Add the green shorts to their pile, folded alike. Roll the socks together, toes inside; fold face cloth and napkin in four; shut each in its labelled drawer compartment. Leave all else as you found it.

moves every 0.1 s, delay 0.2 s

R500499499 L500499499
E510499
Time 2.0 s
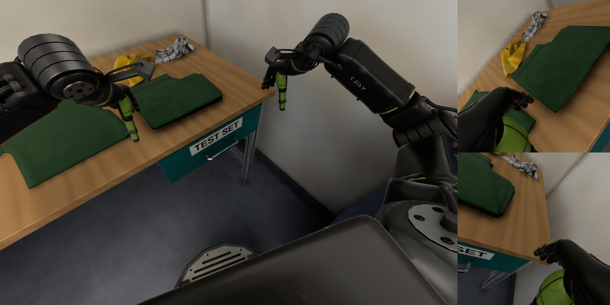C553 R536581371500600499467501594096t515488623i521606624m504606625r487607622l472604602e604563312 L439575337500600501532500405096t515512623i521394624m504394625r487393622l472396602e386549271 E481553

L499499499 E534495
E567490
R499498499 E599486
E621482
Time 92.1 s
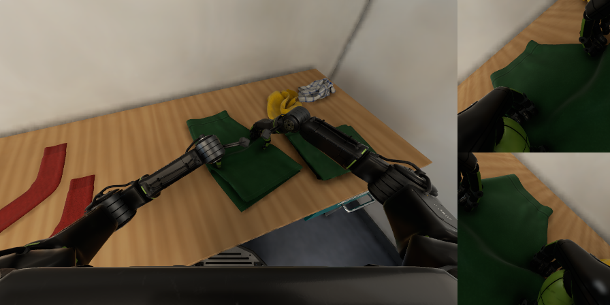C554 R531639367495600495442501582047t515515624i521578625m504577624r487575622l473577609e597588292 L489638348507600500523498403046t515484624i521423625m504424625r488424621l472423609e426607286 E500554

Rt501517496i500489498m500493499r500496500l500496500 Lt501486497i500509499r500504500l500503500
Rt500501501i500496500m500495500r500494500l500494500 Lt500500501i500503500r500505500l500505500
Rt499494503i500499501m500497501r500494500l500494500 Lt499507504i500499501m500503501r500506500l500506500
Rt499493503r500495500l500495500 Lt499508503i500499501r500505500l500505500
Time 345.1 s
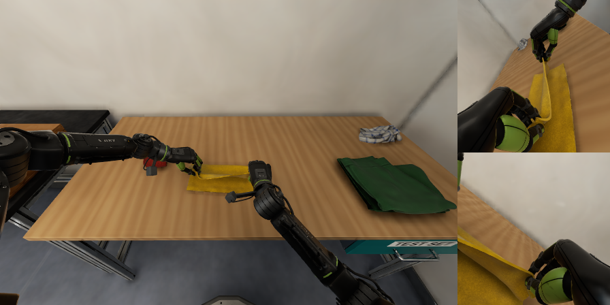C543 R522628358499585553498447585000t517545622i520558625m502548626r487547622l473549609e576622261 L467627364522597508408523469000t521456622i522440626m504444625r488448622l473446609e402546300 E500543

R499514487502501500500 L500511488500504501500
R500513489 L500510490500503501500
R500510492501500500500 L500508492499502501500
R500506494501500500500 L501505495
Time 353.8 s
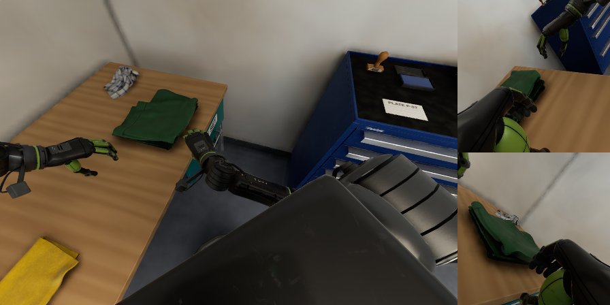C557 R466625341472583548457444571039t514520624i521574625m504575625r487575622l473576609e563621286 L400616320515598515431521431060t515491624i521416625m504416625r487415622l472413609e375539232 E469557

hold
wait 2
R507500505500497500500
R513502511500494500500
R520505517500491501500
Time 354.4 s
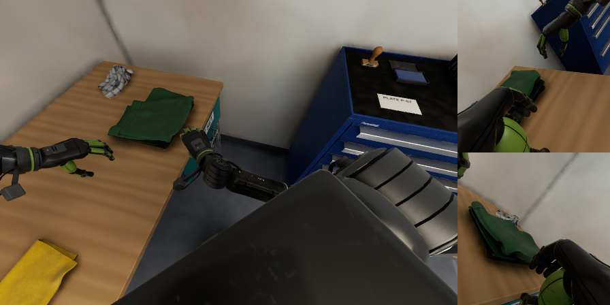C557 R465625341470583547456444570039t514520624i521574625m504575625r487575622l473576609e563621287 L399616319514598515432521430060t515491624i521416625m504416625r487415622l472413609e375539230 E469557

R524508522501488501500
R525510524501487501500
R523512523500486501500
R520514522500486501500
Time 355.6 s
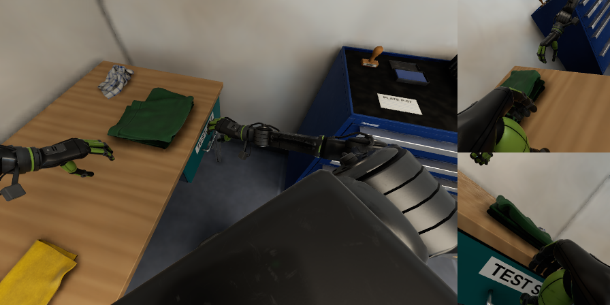C557 R486646368448581525427442536040t514520624i521574625m504575625r487575622l473576609e590594312 L399616318514598515432520430060t515491624i521416625m504416625r487415622l472413609e375539230 E469557

R502511505500495500500
R501505502
hold
hold
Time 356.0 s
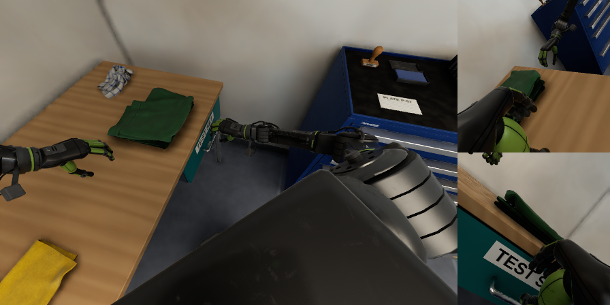C557 R487653372445581520424441528040t514520624i521574625m504575625r487575622l473576609e585593317 L399616318514598515432520430060t515491624i521416625m504416625r487415622l472413609e375539230 E469557

hold
hold
R499499499
R499498499
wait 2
R500499499
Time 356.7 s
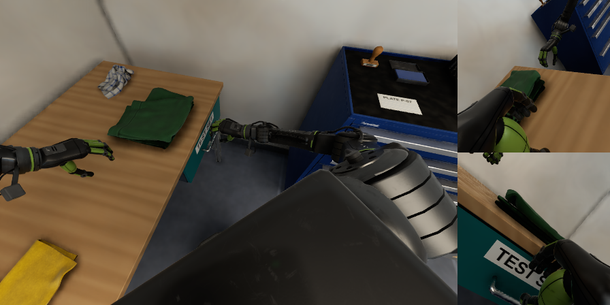C557 R487653372445581520424441528040t514520624i521574625m504575625r487575622l473576609e585593317 L399616318514598515432521430060t515491624i521416625m504416625r487415622l472413609e375539230 E469557

hold
R499501500500500499500i500499500m500499500r500499500
R498504501499499498500
R497508502499498497500t501503500r500498500l499498500
R495513504499498495500t501511498i500495499m500498499
R493515505498498494500t501503500i500498500m500499500r500497500l500496500
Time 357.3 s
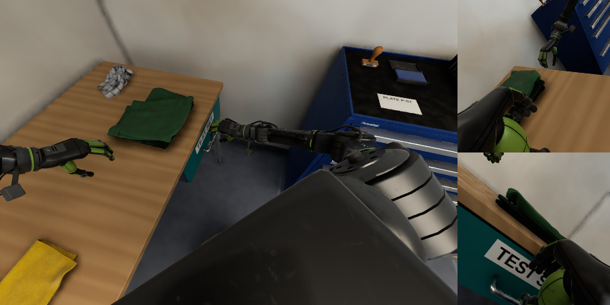C557 R487654372446582519423443528039t514520624i521573625m504574625r487574622l473576609e584593318 L399616318514598515432521430060t515491624i521416625m504416625r487415622l472413609e375539230 E469557

R493515505498497493500t501512498i500493499m500495499
R494515504498497493500t500499501i500498500m500496500r500496500l500497500
R493515503498498494500i500501500m501500500l500498500
R492515502499499496500t500503499i500498500m500499500l500498500
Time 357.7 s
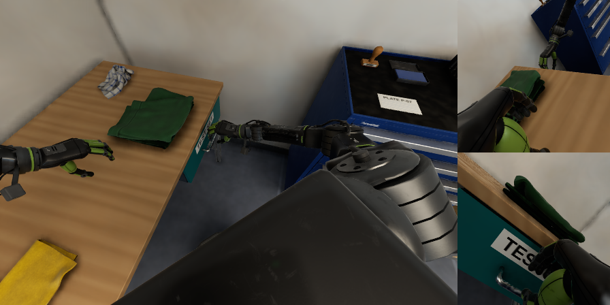C557 R484660374451586516418449526031t515526624i521570625m504573625r487572622l472573609e577592323 L399616318514598515432520430060t515491624i521416625m504416625r487415622l472413609e375539230 E469557

R492515501499499498500t499498501i500500501m500498501
R494515501t500504499i500498500m500499500
R494513502t499496501m500498500
R495510501m500499500
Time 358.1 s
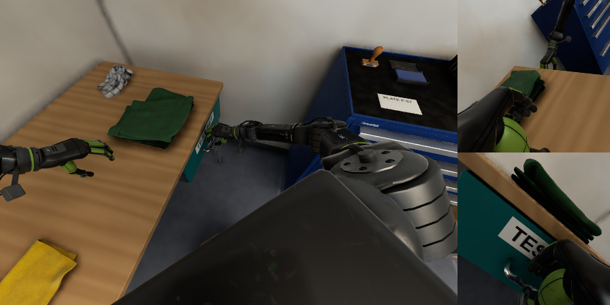C557 R481668375457590512414456525025t516529623i521568625m504570625r487569622l473571609e569593326 L399616318514598515432521430060t515491624i521416625m504416625r487415622l472413609e375539230 E469557

R496507500
R497504499t500499500
R497501499
hold
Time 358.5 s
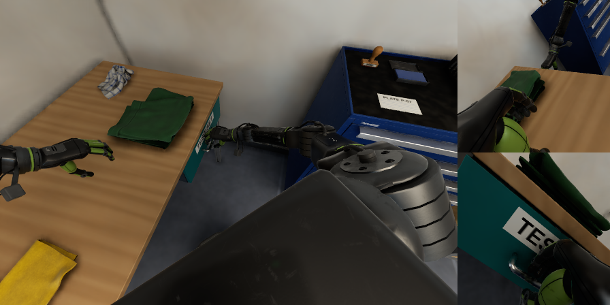C557 R479674377458590512414456525025t515526624i521567625m504566625r487568622l473570609e564596325 L399616318514598515432521430060t515491624i521416625m504416625r487415622l472413609e375539230 E469557

hold
Rt500503500m500500501r500497500l500497500
Rt501511497i500496499m500498499
Rt502521494i499491498m500495498
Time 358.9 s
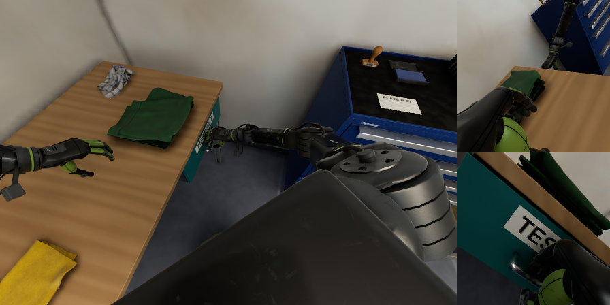C557 R479674377457590512414455525025t515526624i521567625m504566625r487568622l473570609e563597325 L399616318514598515432521430060t515491624i521416625m504416625r487415622l472413609e375539230 E469557

Rt502522492i499488497m500494498
Rt501511497i500494499m500497500r500495500l500495500
Rt502516493i500493498m500496499
Rt502514494i500495498m500498499
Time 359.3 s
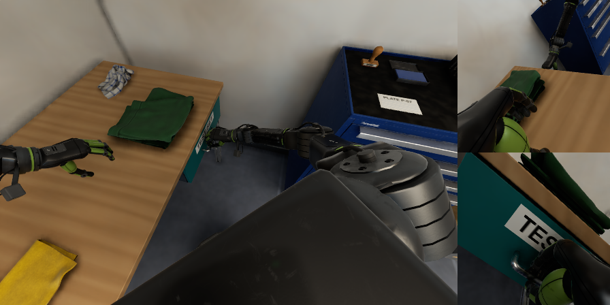C557 R479675376458590512414456525006t516539621i520559623m504561623r487566622l473568609e563597325 L399616318514598515432521430060t515491624i521416625m504416625r487415622l472413609e375539230 E469557

Rt501512496i500495499m500497499r500496500l500496500
hold
Rt502513496i500495499
Rt502516493i500494497m500497499r501495498
Rt503519491i499492497
Rt503521490i499490497m500494499l500497500
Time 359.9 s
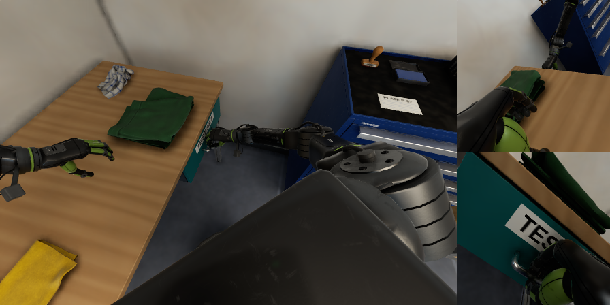C557 R479675376458590512413457525002t515541621i521557623m504558623r487559622l473561609e563597325 L399616318514598515432520430060t515491624i521416625m504416625r487415622l472413609e375539230 E469557

Rt503521490i499490497l500498499
Rt503522490l500498499
Rt503523489i500490496m501495498l500498499
Rt503524489i500489496r500497499l500499500
hold
Rl501499500
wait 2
R502496498
R505497497
R507497497i499488495m500495498
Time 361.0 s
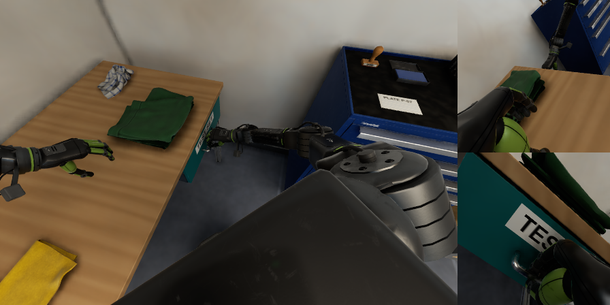C557 R479675376458590512413457525000t516541622i521555624m504555624r487558622l473559609e563597325 L399616318514598515432520430060t515491624i521416625m504416625r487415622l472413609e375539229 E469557

R509498496
Rm500494497r501495498
hold
R505497498t504523489i500485494m500492497
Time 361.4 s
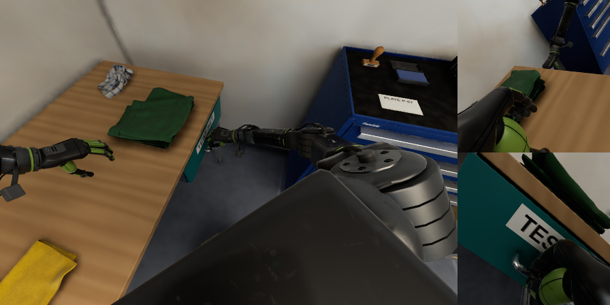C557 R480675375458590512414456524000t515543622i520556624m504556625r487559622l473560609e565597324 L399616318514598515432521430060t515491624i521416625m504416625r487415622l472413609e376539229 E469557

hold
hold
R509497497
R514497495
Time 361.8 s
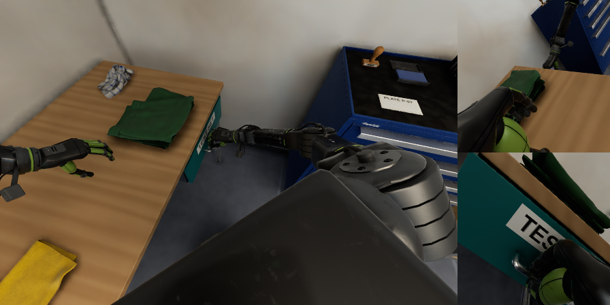C557 R481675375458590512413456524000t515543622i520556624m504555625r487559622l472560609e565597324 L399616318514598515432521430060t515491624i521416625m504416625r487415622l472413609e376539229 E469557

R520497493500501499500
R523497493
R524497492500501499500
R523498493
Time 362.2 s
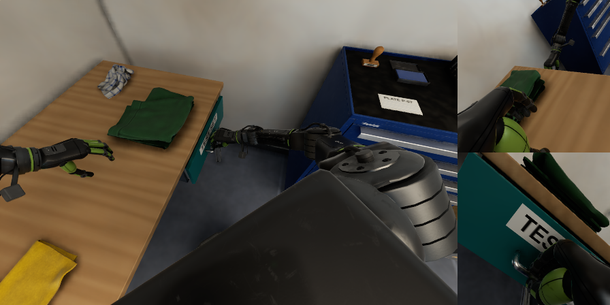C557 R485675374458590512413457524000t515543622i520556624m504555625r487559622l472560609e569596323 L399616318514598515432521430060t515491624i521416625m504416625r487415622l472413609e376539229 E469557

R523498493499500499500
R523497493m501494496r500496499
R524498492500500499500
R523498492500501499500
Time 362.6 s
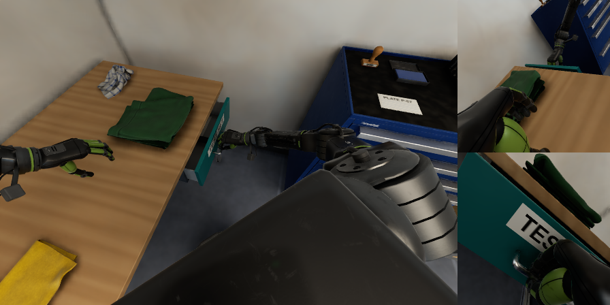C557 R494675372459591511413458525000t515543622i520556624m504555625r487559622l473560609e576594321 L399616318514598515432521430060t515491624i521416625m504416625r487415622l472413609e375539229 E469557

R523497492t504524488i500484493m500493496
R523498492499500499500
R523498492
R523498492500500499500
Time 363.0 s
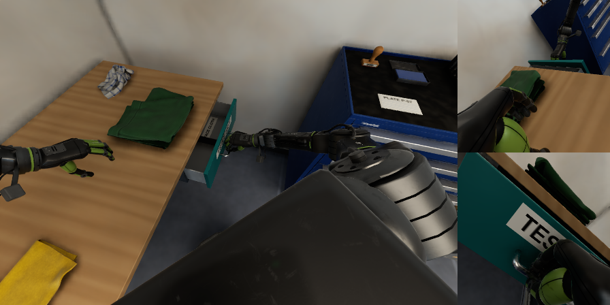C557 R502675369461591512412459525000t515543622i520556624m504555624r487559622l473560609e583592319 L399616318514598515432521430060t515491624i521416625m504416625r487415622l472413609e375539229 E469557

R524498492
R523497492499501499500
R523497492499501498500
R523498492
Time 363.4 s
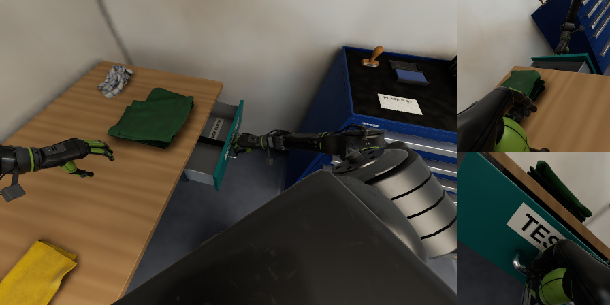C557 R513675366462592511412460524000t516543622i522555624m503554624r487558622l473560609e589590316 L399616318514598515432521430060t515491624i521416625m504416625r487415622l472413609e375539230 E469557

R521498493
R518498494
R514498495499500499500
R510498496
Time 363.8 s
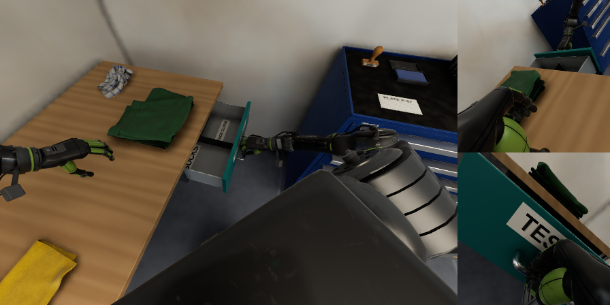C557 R521675364463592511411462525000t516543622i522555624m503554624r487558622l473560609e594587314 L399616318514598515432520430060t515491624i521416625m504416625r487415622l472413609e375539230 E469557

R506498497
hold
R502498498
hold
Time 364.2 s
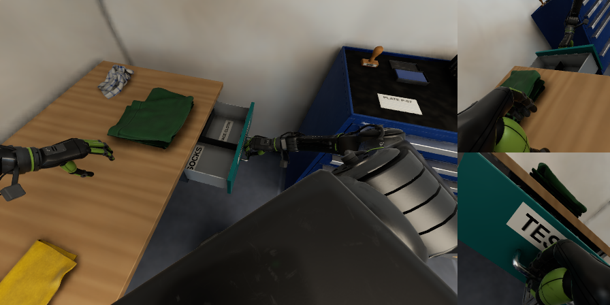C557 R525675363464593510411462525000t516543622i522555624m503554624r487558622l473560609e596586313 L399616318514598515432520430060t515491624i521416625m504416625r487415622l472413609e375539230 E469557

R502498498
R505498497501502500500
R508498496502503499500
R512497495502504499500
R515497494503505499500t505524488i498484493m501492497r501496499
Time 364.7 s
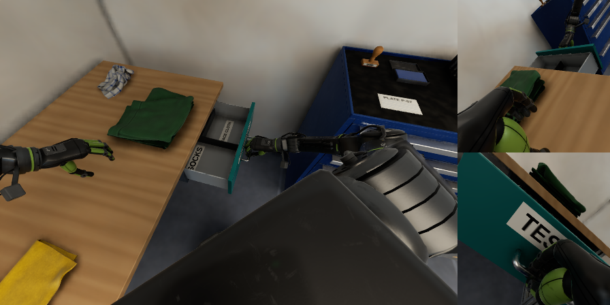C557 R527675363464593512411462526000t516543622i522555624m503554624r487558622l473560609e596586312 L399616318514598515432520430060t515491624i521416625m504416625r487415622l472413609e375539230 E469557

R517497493504506499500
R516497493504506499500
R516497493504506500500i497486493m501493496r500494498
R515497493504506500500
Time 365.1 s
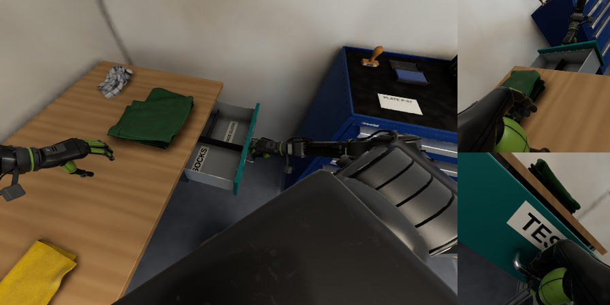C557 R533675361467592519412462530000t516543622i523553624m504554625r487559623l473561609e601585308 L399616318514598515432520430060t515491624i521416625m504416625r487415622l472413609e375539230 E469557

R515497493504506499500
R515496494504507499500t506525487i499488494r501492497
R515496494504507499500e509504478
R515496494504506499500i500489495r501490496
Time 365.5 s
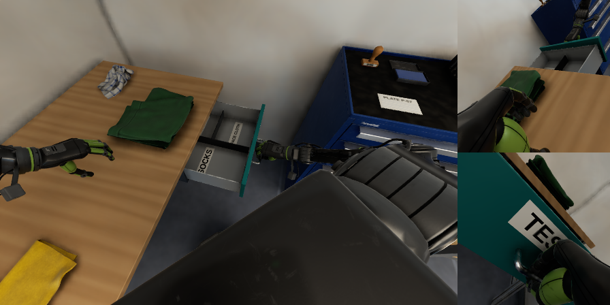C557 R539676359469592526415461535000t515543622i520552623m505553624r487560624l473561609e605585301 L399616318514598515432520430060t515491624i521416625m504416625r487415622l472413609e375539230 E469557

R514495494504506500500i501490496
R512495495503506500500l500498500
R509495496503505500500l500499500
R506495497r502488495
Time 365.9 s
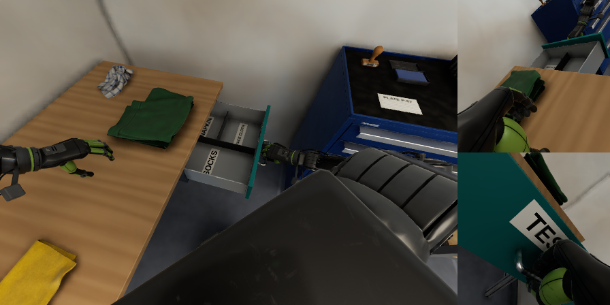C557 R545676357473590533417460540000t514543622i520551623m505553624r486561624l473560609e608586292 L399616318514598515432520430060t515491624i521416625m504416625r487415622l472413609e375539230 E469557

R503494498502502500500l500498500
R501494499501502500500m500494497
Rt508525488
Rl500498499
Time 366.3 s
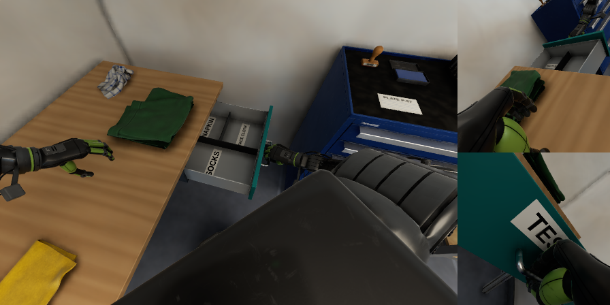C557 R548676356474590535418460541000t514543622i520551623m505553624r487562624l472560610e609587289 L399616318514598515432520430060t515491624i521416625m504416625r487415622l472413609e375539230 E469557

hold
R503494498501502500500t508525487
R506494497502503500500i500490496l501500500
R508494496503503500500
R508494496503503499500t504523489r501489496l501499500
R508494496502504499500t504524488m500493497
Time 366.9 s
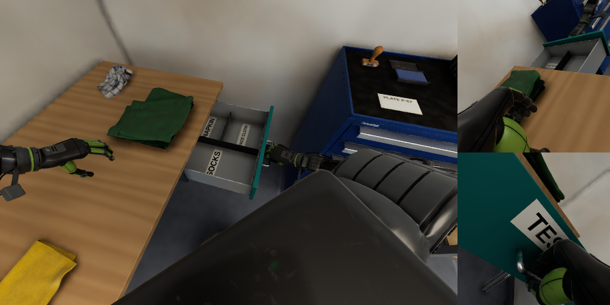C557 R549676356475590536418460542000t515544622i520551623m504553624r487562624l472559609e609587287 L399616318514598515432520430060t515491624i521416625m504416625r487415622l472413609e375539230 E469557

R507494497
R504494498502502500500
hold
hold
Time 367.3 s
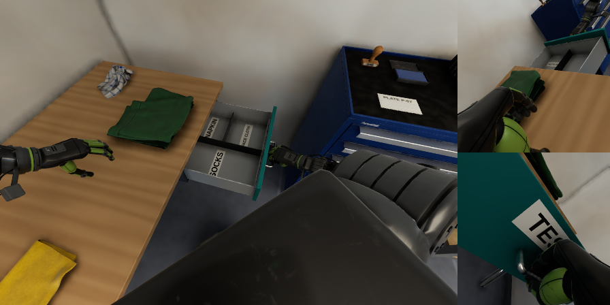C557 R552676355477590538419461544000t513544622i521551623m504553625r487563625l473558609e610587284 L399616318514598515432520430060t515491624i521416625m504416625r487415622l472413609e375539230 E469557

R503494498502502500500i499490495
R506494497502503500500
R508494496502503499500
R508494496502503499500
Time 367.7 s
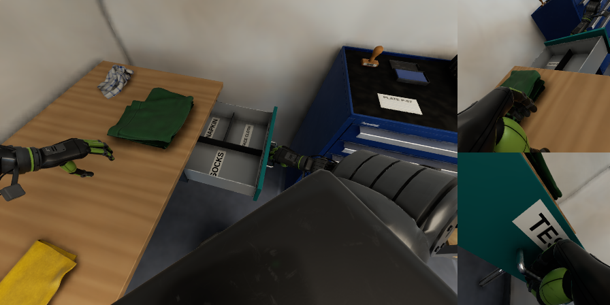C557 R553676354477589539419460544000t513544622i521551623m504553625r487563625l473558609e610587283 L399616318514598515432520430060t515491624i521416625m504416625r487415622l472413609e375539230 E469557

R508493497502503500500
R507493497502503500500
R504493498r501487495
hold
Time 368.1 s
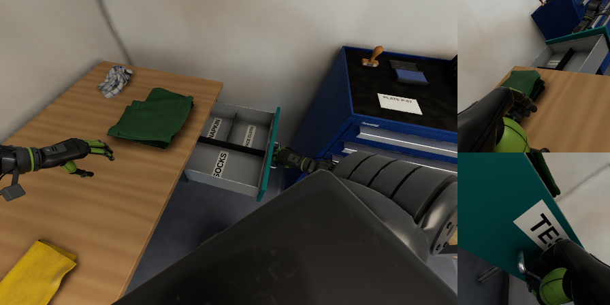C557 R557676353479589541420461546000t513544622i521550623m504553625r487564625l473558609e611587281 L399616318514598515432520430060t515491624i521416625m504416625r487415622l472413609e375539230 E469557

R500493499
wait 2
R503493498502502500500
R506493497503503500500
R508493496503504500500
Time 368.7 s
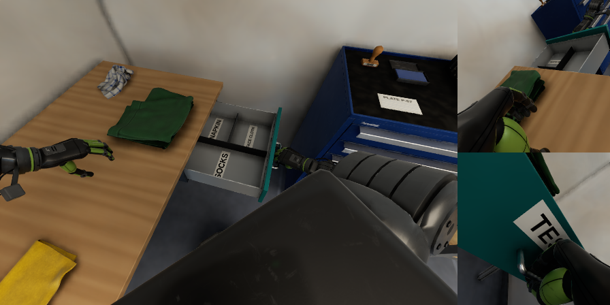C557 R558676353480589541420461546000t513544622i521550623m504553625r487564625l473558609e612587280 L399616318514598515432520430060t515491624i521416625m504416625r487415622l472413609e375539230 E469557

R508493497
R507493497502503499500
R506493497502503499500
R504493498
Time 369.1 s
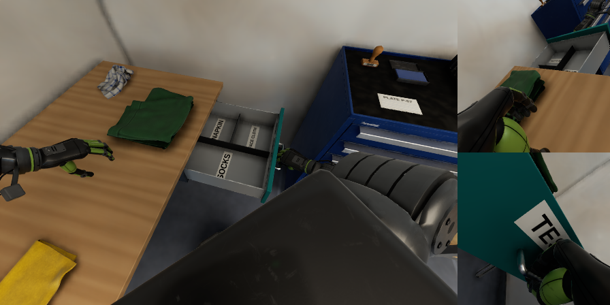C557 R561676352481588543422460548000t512544622i521550623m504553625r488564625l473558609e612587277 L399616318514598515432520430060t515491624i521416625m504416625r487415622l472413609e375539230 E469557

R501493498502502500500
R500493499
hold
R500493499
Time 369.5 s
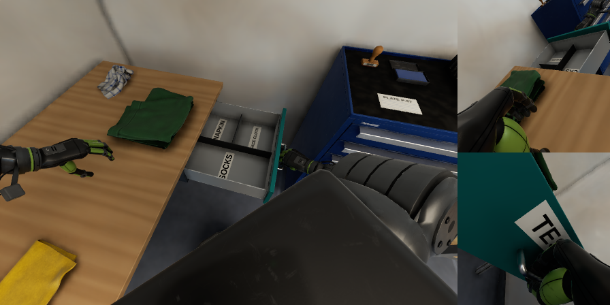C557 R563676352483588543422461549000t512544622i521550623m504553625r488565625l473558609e612587276 L399616318514598515432520430060t515491624i521416625m504416625r487415622l472413609e375539230 E469557

R502493498
R505494497
R507495497502502501500
R508496497502503500500
R508496497
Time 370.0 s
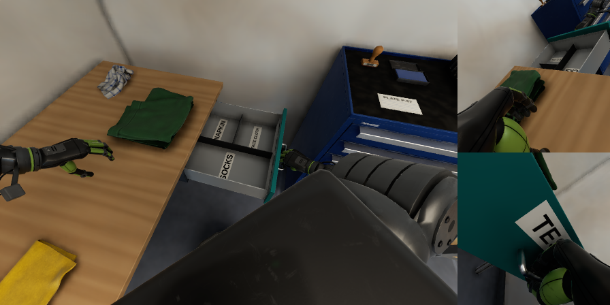C557 R565676351483588544422461549000t512544622i521550623m504553625r488565625l473558609e612586275 L399616318514598515432520430060t515491624i521416625m504416625r487415622l472413609e375539230 E469557

R507497497501502500500
hold
R502496498
hold
